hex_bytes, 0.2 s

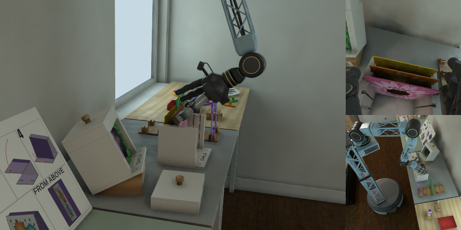R 45 350 1329, -79 59 18, 12 -14 98, 152, tips 0 -95 175, 30 92 177, 0 92 177, -30 93 177. Camera 533, 1 27 96, 100 -4 0

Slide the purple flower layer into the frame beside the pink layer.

86A8D67448017E57FB00A80080080080080080080080C801800800800
